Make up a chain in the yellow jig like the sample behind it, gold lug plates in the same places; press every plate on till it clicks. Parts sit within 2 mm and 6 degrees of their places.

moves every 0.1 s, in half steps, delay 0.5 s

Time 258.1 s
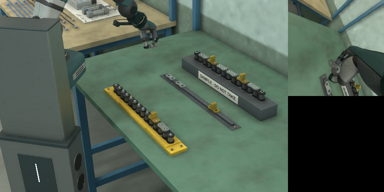C530 R493703714519598488554500584010t518529607i518564608m506544563e437576665

B496500462
R501500498 B495500447
R501500498 B495500443
B496500449
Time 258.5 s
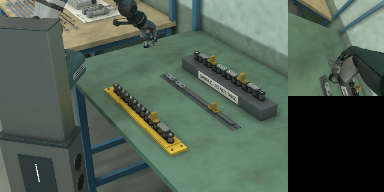C530 R493703714519597488553500585010t517529607i518563608m506544566e437576665

B497500464
B498500483
B497500488
R499500502 B495500478
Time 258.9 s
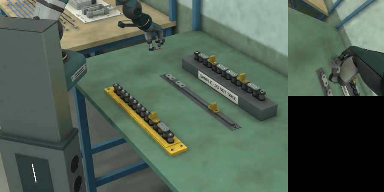C530 R501703704518597486561500579010t517529607i518563608m506544567e440576660

R500500500 B491500461
R501500498 B488501446
B485501435
R499498498 B483501428
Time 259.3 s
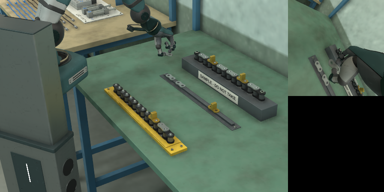C530 R509703691516597484569500572010t517529607i518563608m506544567e444576653

B483501426
B483501427
B485501433
B487501443
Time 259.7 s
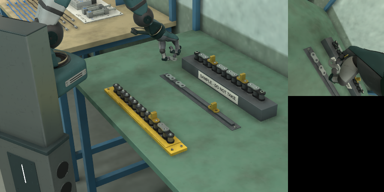C530 R514704677514597483576500565010t517529607i518563608m506544567e445576646

B490501456
R501500502 B493500471
B496500488
R501500502 B491500503
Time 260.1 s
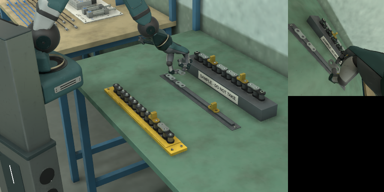C530 R520703646511597480588500548010t517529607i518563608m506544567e446576630

R501500502 B478500514
B462499521
R493496496 B450499527
R496498499 B443499530
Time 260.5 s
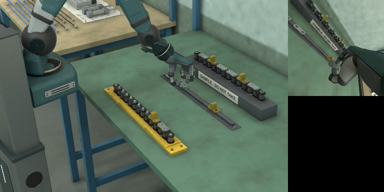C530 R520703625508597479594500535010t517529607i518563608m506544567e445576619

R501500502500500500500 B442499531
B446499530
B455499525
B468499518
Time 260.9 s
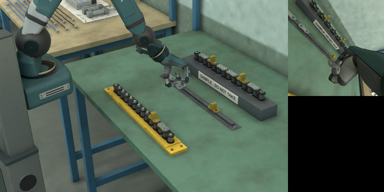C530 R511703624509597479592500539010t517529607i518563608m506544567e434576614

R502502501 B484500509
hold
hold
hold
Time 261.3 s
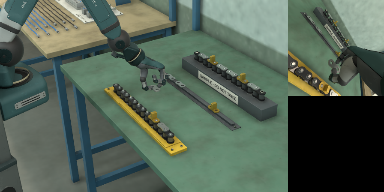C530 R493703620510597480589500546010t517529607i518563608m506544567e419576606

hold
hold
hold
R500504500
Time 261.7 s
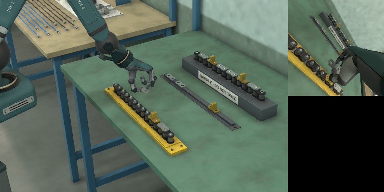C530 R486703618511597481587500549010t517529607i518563608m506544567e413576601

R500508500
R500518500
R500528500
R500538500
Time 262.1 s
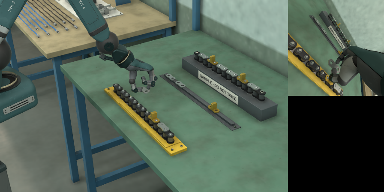C530 R486703618511597480587500549010t517529607i518563608m506544567e413576601

R500546500
R500550500
R500550500
R500542500
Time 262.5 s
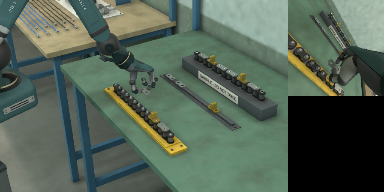C530 R486705618511597480587500549010t517529607i518563608m506544567e414577602

R498530499
R493514496
R488500493500502500500
R489494491
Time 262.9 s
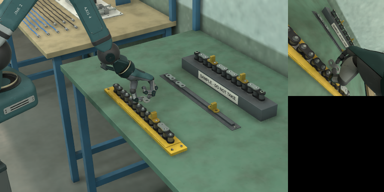C530 R486714618511597480587500549010t517529607i518563608m506544567e421582603

R494494493
R497498497
hold
hold
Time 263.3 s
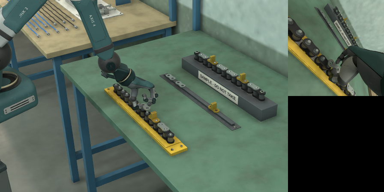C530 R486721618511597480587500549010t517529607i518563608m506544567e426586604

hold
hold
hold
R504502501
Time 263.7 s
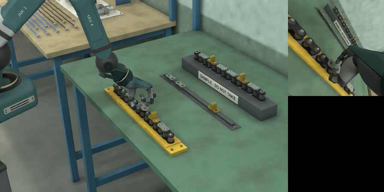C530 R484720617511597480588500548010t517529607i518563608m506544567e425585604

R510508499
R512510499
R510510499
R504510499501500502500
R500508500
R500504500500500500500
hold
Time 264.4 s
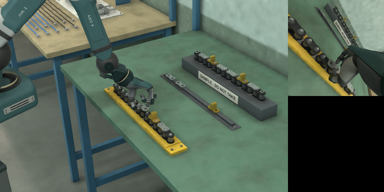C530 R485721617510597480588500548010t517529607i518563608m506544567e427586604

hold
R500504500
Ri501498499m500500501
Rt500501500i500499500m500500501
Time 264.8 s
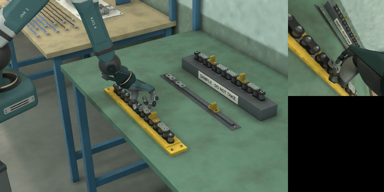C530 R486723617510597480588501548010t517529607i518563608m506544567e428587604

R502498499t500499500i500501500m500500499
Rt499496500i499503500m500500499
R500496500t499494501i499506500
R500492500502502501500t499495500i499507500m500499504
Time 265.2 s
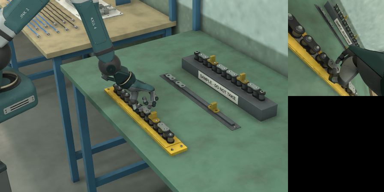C530 R486723617510597480588501548010t517529607i518563608m506544567e428588604

R500486500504506501500m500499505
R499476498507510502500m500500506
R499466498509514504500
R499460498510516506500
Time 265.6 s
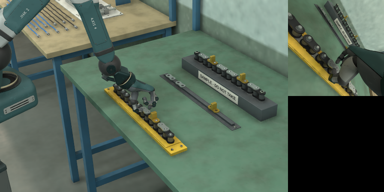C530 R486723617510597480588501548012t517527607i518564608m506544567e428588604

R501460498509516504500m500500501
R502470499509512502500
R502480499504508501500
R500492500502504501500
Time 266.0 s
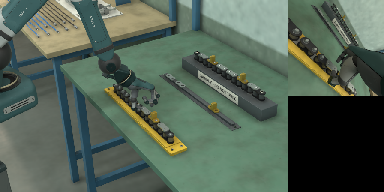C530 R486720617509598482590500545020t516522607i517571608m506543572e426586603

hold
R500500500
hold
hold
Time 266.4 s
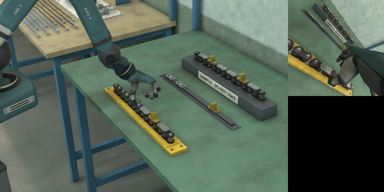C530 R486713616505599489594500535021t516522607i517571608m506544574e420581602

hold
Rt501500501i500501502
Rt502495508i499508510
Rt501483516i498520516
Rt501472515i499527513
Rt499473508i500521506
Rt498482501
Ri501505499
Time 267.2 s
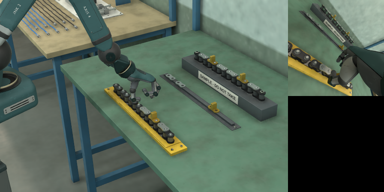C530 R486712617504599490594500533021t517522608i517572609m506544574e419580601

Rt498497499i500503499
hold
Rt499501500i500499500
R503500505t500516501i500484501
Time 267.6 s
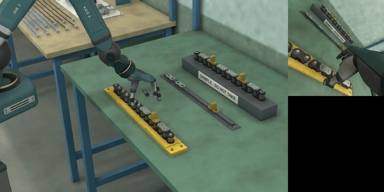C530 R486712617504599490594500533061t518496625i515600625m506544574e419580601

R508500512500498500500t500516501i500483501
R516502527500494500500t500514501i500486501
R523506546501492502500t500512500i500487500
R534508563502490501500t500514500i500487500
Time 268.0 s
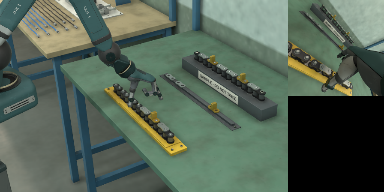C530 R486712617504599490594500533071t515488623i515605624m506544574e419580601

R542508580502490501500t500513500i500489500
R549512590502488501500t500511500i500495500
R550516594502488501500t500507500i500495500
R549518597504488499500t500502500i500496500
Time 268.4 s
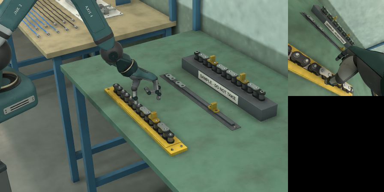C530 R488712620504599490593500536046t515505625i515587625m506544574e420581602

R548518595504490499500t500499500i500499500
R548518595504492501500t500504499i500495499m500500499
R550518594502492501500t500501500i500499500m500500501
R550518594502492499500t500504499i500496499m500500499
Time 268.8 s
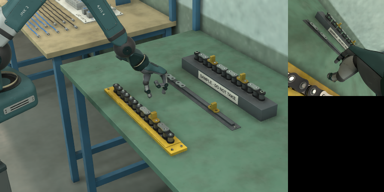C530 R497714637503600491590501543024t515520625i515575625m506544574e425586609

R548520595504492499500t501507499i501493499m500500497
R541520584504494499500t500499500i500501500m500500501
R535522569502496499500t500497501
R526520549502498499500m500500502
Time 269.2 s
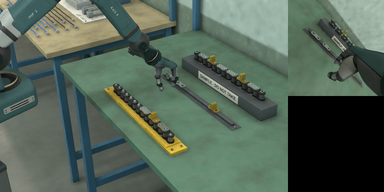C530 R508718656503600493587501549019t515523624i515570625m506544573e431596618

R515516531502498499500
R507508517
R502504506
hold
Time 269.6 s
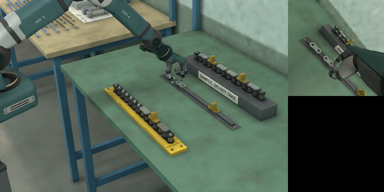C530 R518722673502600495584501553015t516526624i516568625m506543573e436608626

hold
hold
hold
hold
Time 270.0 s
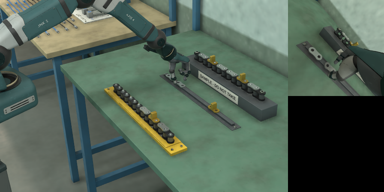C530 R521725679502600495584501555020t515523625i516571625m506544574e438615630

hold
R499506498
R499514498t500507500i500497501
R499520498
R500520500499498498500t500507500i500495500
Rt500506500i500493500
R500504500t500500499i500493500
Rt500502499i500497499
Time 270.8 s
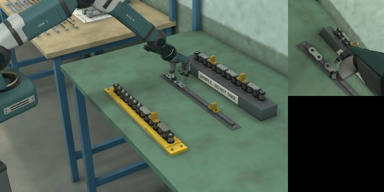C530 R520726679503600496584500554020t515523625i516571625m506544574e438616630

Rt500507498i500494498m500500499
Rt501511497i501494497m500500497
Rt501510498
R500496500i501493498m500500497
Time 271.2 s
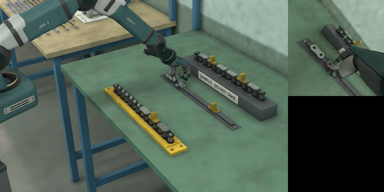C530 R521729679503600495583500555010t515530625i516566626m506543574e439618630

R500490500i501492498m500500497
R500478500t500508498m500500497
R500470500
R500476500m500500497
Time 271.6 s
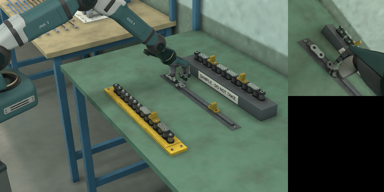C530 R521729679503600495583500555009t515530624i515565625m507544573e439618630

hold
Rt501508498m500500497
hold
R498500499m500500497
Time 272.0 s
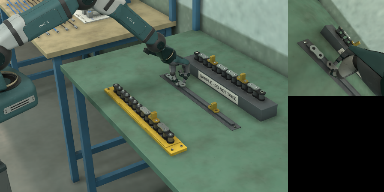C530 R521726679504600495583500555009t515531624i515565625m507544569e438615630

R494496493
R486492485
R474488472498500501500m500501499
R459484457498498499500
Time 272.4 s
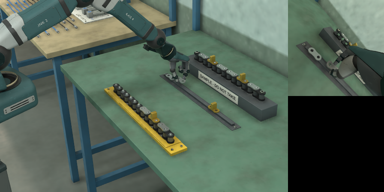C530 R521724679503600495583500555009t515531624i515565625m507544565e438615630

R445482442495498497500
R434482431495498497500
R428482426495498497500t499498502i499502502m499499512
R425482423493498498500t499498502
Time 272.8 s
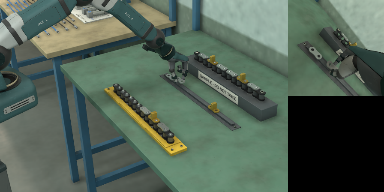C530 R518723677504600495583500555007t515532624i515564625m507544563e436611628

R427482422t499500502i499500502
R427482420494500500500t500504500i501496500
R444486439496500499500t500505500i501495500
R473492468t500505500i501494500
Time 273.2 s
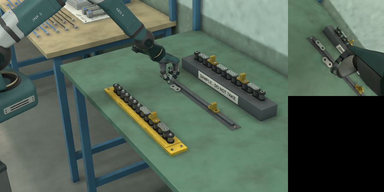C530 R509720667506600493583499556000t516539622i516558623m507545562e432601624

Ri500495500
R502502499i500497499
Rt501507498i501494498m500500499
Rt501506498i501495498m500500497
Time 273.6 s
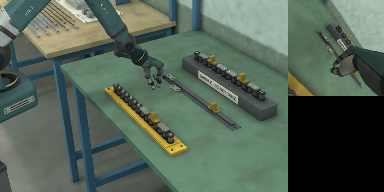C530 R491716649508599489582500557000t515539624i516557626m506544574e423587616

hold
hold
R506502507499500502500t500500499i500500499
R512506515500500506500t500488501i499511501m500500501
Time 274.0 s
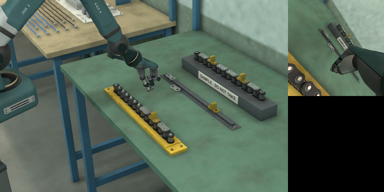C530 R490715647508599488582500557000t515541625i516553626m506544574e423586615

R527512532497500513500t500478500i499520500m500500502
R540518549495502520500t500479500i499519500
R558524567495504526500m500500502
R568530581494508531500
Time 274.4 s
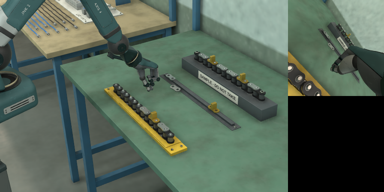C530 R490715647508599488582500557000t515542625i517553626m506544571e423586615

R568530581494510531500
R561528573495512526500
R546520554497512519500
R529516538499512513500
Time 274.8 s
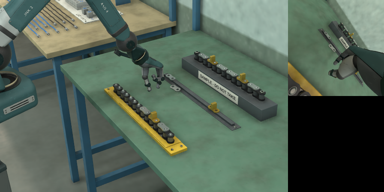C530 R496718654497599486582511556021t515522625i516572626m506544573e429595620

R515512519500508506500
R506514507
R502512501
R500510500
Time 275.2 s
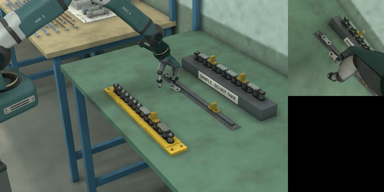C530 R508724670475595483582531549025t515519624i515575625m506544574e438614629

R491508496
R480510489
R473508485i499502501
R473508485
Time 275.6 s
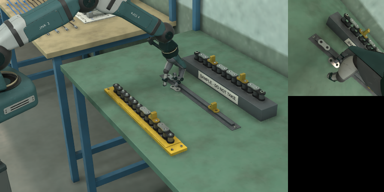C530 R511727673469594483582535545025t515519624i515574625m506544574e440620630

R475506486i499502501
R473506485
R475500486i500501500
R475500484
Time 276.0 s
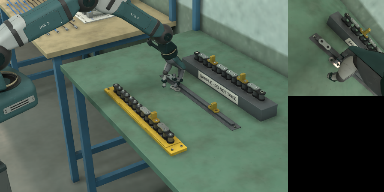C530 R509728672470594484583534545025t515519624i515573625m506544574e439617630

R477500485i500500499
R478500487i500499499
R483496492
R493492496
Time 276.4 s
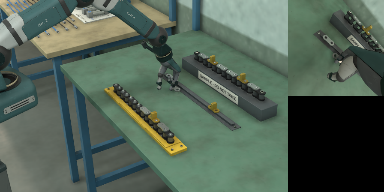C530 R504728670470594484583534545026t515519624i515576626m506544574e437613629

R500486500
R502480499
R500482500
hold
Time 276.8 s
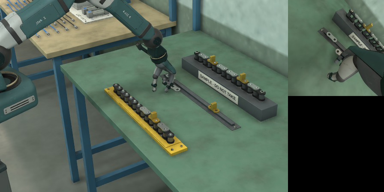C530 R500728667470594484582534545026t515519624i515575625m506544574e436610628

hold
hold
hold
R509498504
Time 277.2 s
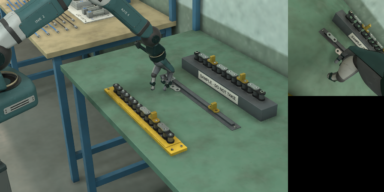C530 R499726667470594484582534545026t515519624i515575625m506544574e435607627

R520498511
R539498523
R550500530
R549504528
